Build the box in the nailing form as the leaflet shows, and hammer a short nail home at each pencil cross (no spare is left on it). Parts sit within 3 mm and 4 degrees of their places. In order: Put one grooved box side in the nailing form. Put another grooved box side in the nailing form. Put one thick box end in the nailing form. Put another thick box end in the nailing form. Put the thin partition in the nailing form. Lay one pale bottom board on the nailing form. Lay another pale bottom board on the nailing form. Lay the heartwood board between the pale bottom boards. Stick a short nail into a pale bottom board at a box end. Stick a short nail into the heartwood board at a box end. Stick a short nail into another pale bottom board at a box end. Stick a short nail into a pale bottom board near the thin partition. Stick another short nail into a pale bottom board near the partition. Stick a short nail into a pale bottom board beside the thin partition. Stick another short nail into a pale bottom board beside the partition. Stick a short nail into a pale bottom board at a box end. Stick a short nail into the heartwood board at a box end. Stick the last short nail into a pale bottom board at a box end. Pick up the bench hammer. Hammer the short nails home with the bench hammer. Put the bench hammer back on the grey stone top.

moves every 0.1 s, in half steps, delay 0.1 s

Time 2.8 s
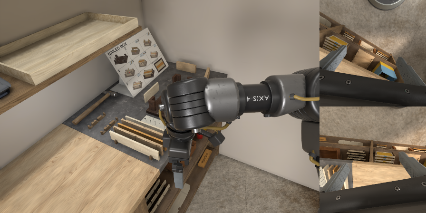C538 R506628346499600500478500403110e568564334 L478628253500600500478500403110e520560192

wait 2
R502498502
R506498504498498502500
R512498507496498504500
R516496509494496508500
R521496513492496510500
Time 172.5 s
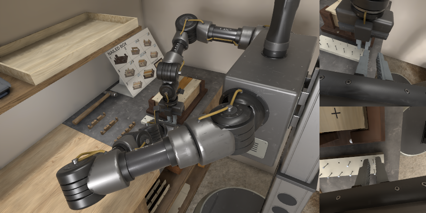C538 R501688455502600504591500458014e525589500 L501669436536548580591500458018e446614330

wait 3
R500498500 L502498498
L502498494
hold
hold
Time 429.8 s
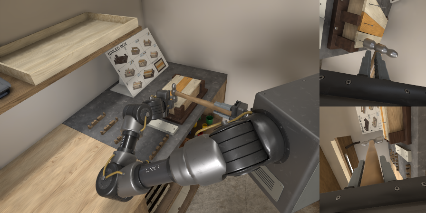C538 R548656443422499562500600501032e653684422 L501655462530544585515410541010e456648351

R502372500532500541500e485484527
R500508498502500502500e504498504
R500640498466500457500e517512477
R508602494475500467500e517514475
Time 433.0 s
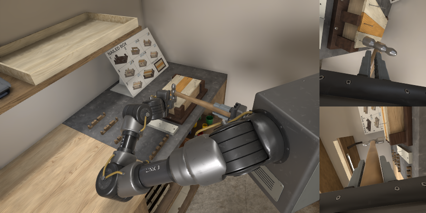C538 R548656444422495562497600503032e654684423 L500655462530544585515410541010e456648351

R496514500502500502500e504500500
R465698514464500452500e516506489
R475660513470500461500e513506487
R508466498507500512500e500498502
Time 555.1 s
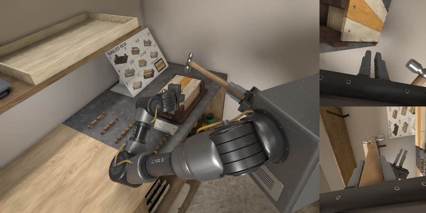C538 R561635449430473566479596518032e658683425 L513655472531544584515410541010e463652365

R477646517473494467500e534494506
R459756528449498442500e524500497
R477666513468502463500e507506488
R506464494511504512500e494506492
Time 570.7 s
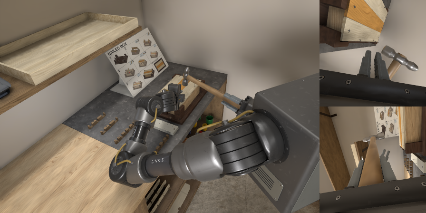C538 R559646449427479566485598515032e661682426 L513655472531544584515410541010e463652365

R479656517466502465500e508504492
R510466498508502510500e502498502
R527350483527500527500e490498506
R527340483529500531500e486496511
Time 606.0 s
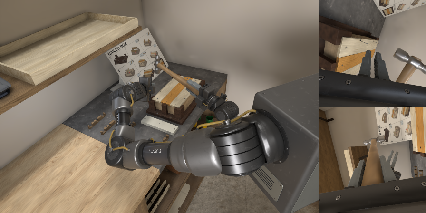C538 R521642466437487576492599511032e621673427 L481655491530544584515410542009e460642373

R504534498494500496500e506508492
R500426502525500519500e493488516
R498378504533500525500e483476529
R500438500519500517500e493490512
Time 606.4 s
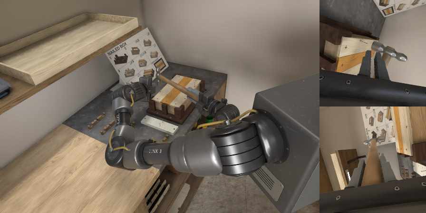C538 R521647466436493577496600506032e622675425 L481655491530544584515410542009e460642373

R502580496481500485500e511516481
R504630496467500473500e517524471
R502538498494500494500e508508492
R500426502523500519500e493488516
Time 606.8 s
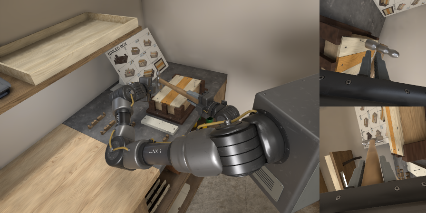C538 R521655466436501577500600499032e623676424 L481655491530544584515410542009e460642373

R498374504531500527500e483476529
R500438500519500517500e495490512
R502580496483500485500e513516483
R504628494471500475500e519526473
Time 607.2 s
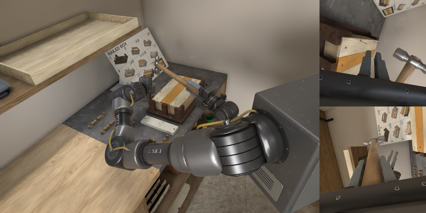C538 R521642466436487576492599510032e621673427 L481655491530544584515410542009e460642373

R504532498500502500500e508508492
R502418502531500525500
R500368502542500534500
R500440498521500519500
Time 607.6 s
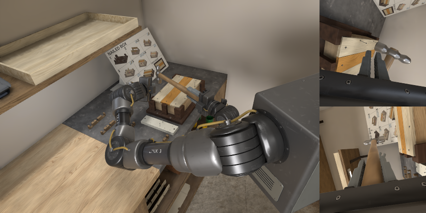C538 R521646466437488576492599510032e622675425 L481655491530544584515410542009e460642373

R500596498471500477500e507516480
R502646496456500462500e515522473
R504540498492500492500
R502420502527500521500
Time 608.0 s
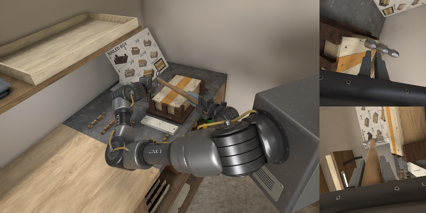C538 R521656466436499577500600501032e623676424 L481655491530544584515410542009e460642373

R500362504540500534500
R500432498525500521500
R500592496475500479500e509514482
R502646496456500464500e515522473
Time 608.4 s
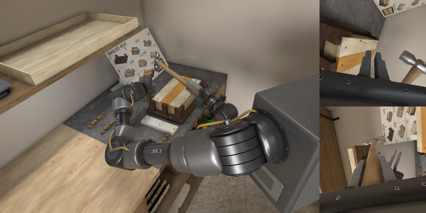C538 R521642466437481576488598515032e621674427 L481655491530544584515410542009e460642373

R504538498492500494500
R502416502529500523500
R500362504542500534500
R500434500523500521500e493488516
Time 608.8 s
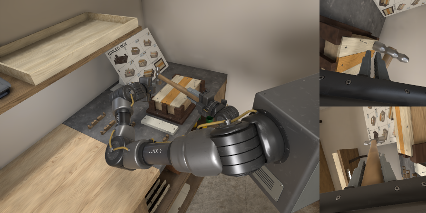C538 R521647466437488576493599509032e623675425 L481655491530544584515410542009e460642373

R500594496473500477500e509514484
R504640492456500462500
R511522487492500494500
R515390487529500525500
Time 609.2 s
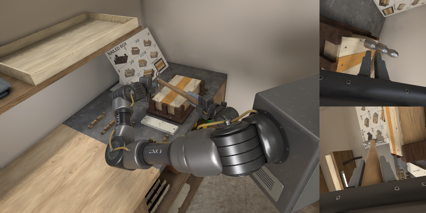C538 R521656466436500577500600501032e623676424 L481655491530544584515410542009e460642373

R517326485544500538500e486474535 L500500500
R513348485544500536500e486472535
R508420490525500519500
hold
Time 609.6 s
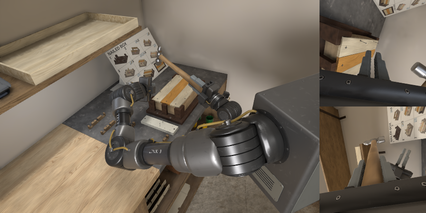C538 R524630463439471574482596523032e621673428 L481655491530544584515410542009e460642373

hold
hold
R506496500504500506500
R504522504498502502500
R485648519467502475500e515524469
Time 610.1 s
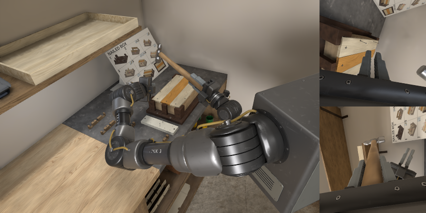C538 R524629463439471574482596523032e621672429 L481655491530544584515410542009e460642374

R467756527442500451500e516532457
R483664517465498470500
R512460499513498511500
R529342487531498527500
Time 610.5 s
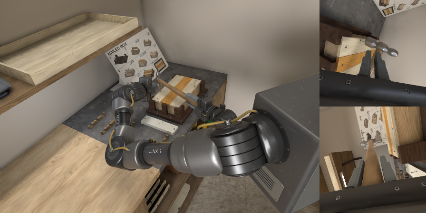C538 R521659466437496577498600503033e623677423 L481655491530544584515410542009e460642373

R527328485540498534500e492474536
R500510500502498502500e504498508
R475698519454500460500e511520475
R483656517465500468500
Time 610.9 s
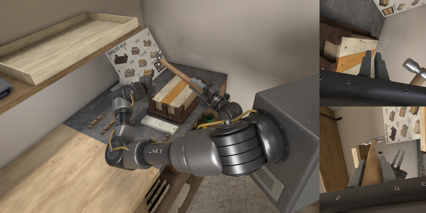C538 R524639465437479575486598516032e623674428 L481655491530544584515410541009e460642374

R506462498510500510500
R523346485535500528500
R521330481540500534500e483476529
R498512500500500500500e500498502
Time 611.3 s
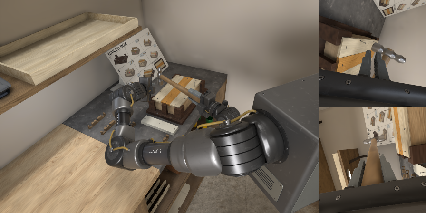C538 R523647466436488576493599509032e624676426 L481655491530544584515410542009e460642374

R475700519454500460500e511520473
R483662517463500468500e511518475
R506466496508500508500e500496506
R523344483533500529500e491480526
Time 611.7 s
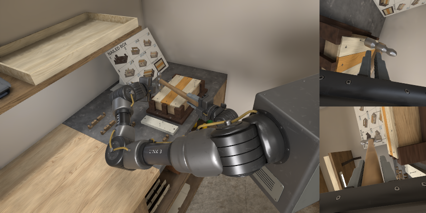C538 R521659467436497577498600502033e625677425 L481655491530544584515410542009e460642373

R521332481540500534500e485478529
R498516500502500502500e502502498
R475698519454500460500e511522469
R483660517463500468500
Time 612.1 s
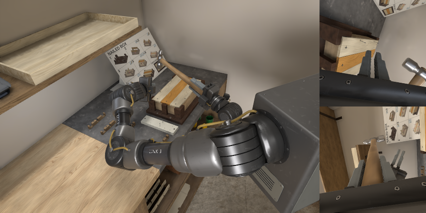C538 R524639465437478575486598516032e623674428 L481655491530544584515410541009e460642374

R506468498508500508500
R523346483535500530500
R521330481540500536500e485476529
R496520500498500498500
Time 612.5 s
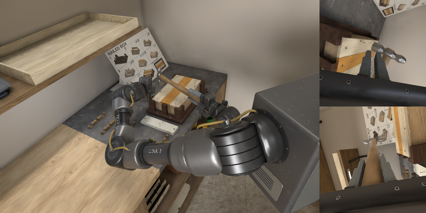C538 R523652466436493576496600506032e624675427 L481655491530544584515410542009e460642374

R473700519454500460500e509520474
R483662517465500470500
R508466496510500510500
R525346483535500528500e491480526
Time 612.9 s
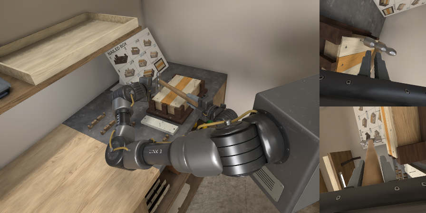C538 R521660467436498576499600501033e624676425 L481655491530544584515410542009e460642373

R523328481540500536500e483476531
R496516500500500500500
R473700519454500460500e511522469
R483658517465500468500
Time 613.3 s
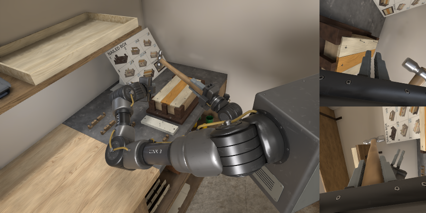C538 R524639464437479575486598516032e623674428 L481655491530544584515410541009e460642374

R508466498508500510500
R525346483533500529500
R525304479546500542500e479472533
R519368483537500532500e487478529
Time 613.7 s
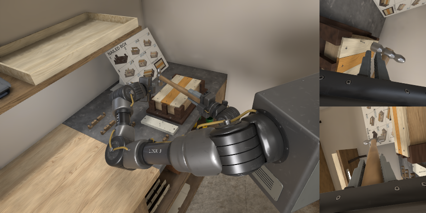C538 R523647466436488576492599509032e624675427 L481655492530544584515410542009e460642374

R508442492e493488516
Re498498502
hold
R502496498
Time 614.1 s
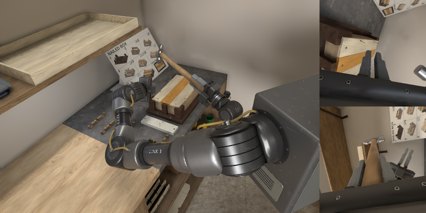C538 R525631464439470573480595522032e622672430 L481655491530544584515410542009e460642374

R490578508485500487500
R471726527450498456500e521528467
R473742529446500452500e519528467
R496580508487502489500e506508490
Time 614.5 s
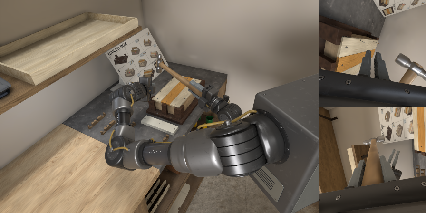C538 R522648465435489575493599509032e624675427 L481655491530544584515410541009e460642373

R513412487525504519500e490492508
R519328479535504528500e475476521
R505410488521502519500e482488507
R480630511471500477500e505514478
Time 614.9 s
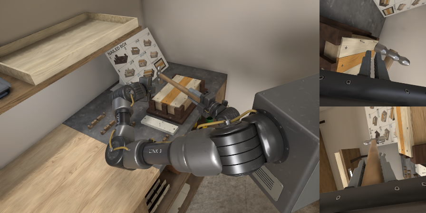C538 R523651466436491577494600508032e623674427 L481655491530544584515410542009e460642374

R479704521452500462500e513524469
R498560506488500491500
R518400489525500517500
R521322481537500530500e483476533
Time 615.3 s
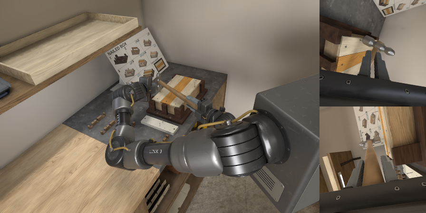C538 R521662466436496577497600503033e624676424 L481655491530544584515410541009e460642373

R510412492517500515500e489486517
R483630513467500473500e503512482
R479702521452500460500e513522469
R496562506488502491500e506506492
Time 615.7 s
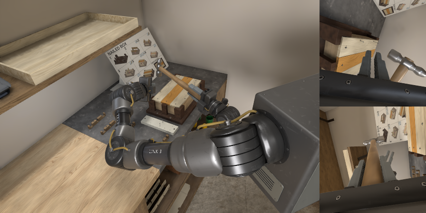C538 R522651465437490577494600508032e623675426 L481655491530544584515410541009e460642374

R518398489523500517500
R523318481537500530500
R510412492517500513500
R483626513469500473500e503512482
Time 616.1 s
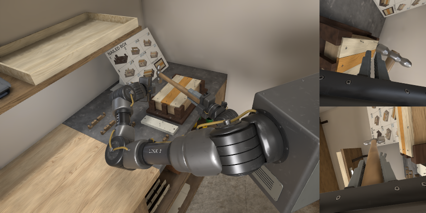C538 R523647465437483576489599513032e623674427 L480655492530544584515410542009e460642374

R479702521452500460500e511520473
R498560508488500491500e506506496
R518400489523500517500e497488518
R523320481537500530500e485474533
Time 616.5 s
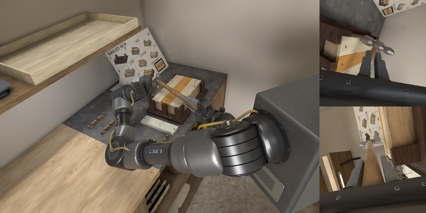C538 R521662466437496577498600503033e624676425 L481655491530544585515410541009e460642373

R510408490517500515500e489486517
R482626511467500473500e503512482
R477702521450500460500
R496562508487500489500
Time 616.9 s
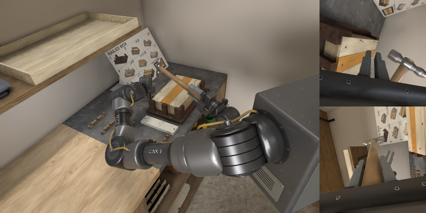C538 R522651465437490577494599508032e623675427 L481655491530544584515410541009e460642374

R518400489523500517500
R523316481537500530500e485474533
R510408492517500515500e489484519
R483628513467500473500e503510484
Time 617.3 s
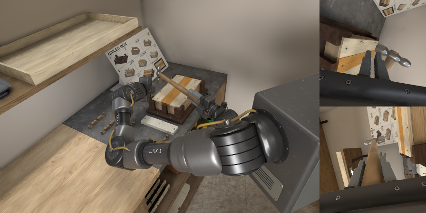C538 R523647465437483576489598513032e623674427 L481655492531544584515410542009e460642374

R479704521452500460500e511524469
R496564508485502489500e504508492
R518398489523500517500e497488518
R523316481537500530500e485474533
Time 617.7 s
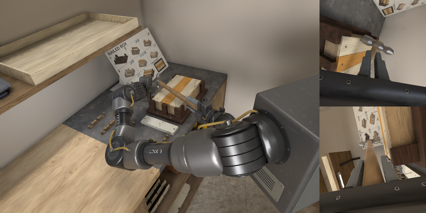C538 R521663466437497577498600503034e624676425 L481655491530544584515410541009e460642373

R521326479537500532500e483472531
R515398483525500521500
hold
hold
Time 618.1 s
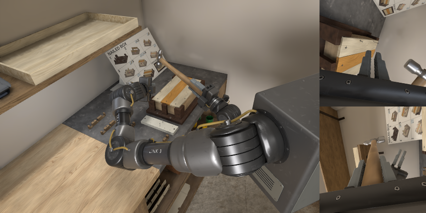C538 R524636464439473575483596521032e622672430 L481655491530544584515410542009e460642374

hold
hold
hold
R502492498
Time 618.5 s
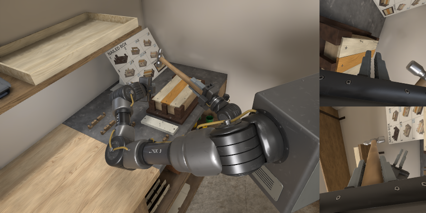C538 R524635464439472574483596521032e622672430 L481655491530544584515410542009e460642374

R502492498
hold
hold
hold
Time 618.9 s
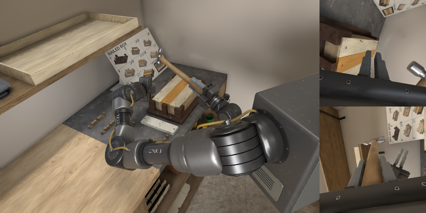C538 R525635463439472574482596522032e622672430 L481655491530544584515410542009e460642374

R502500500
R500522504500502502500e505518476
R487620515475502481500e512536451
R471726523448502458500e511540441
R475712519450500458500
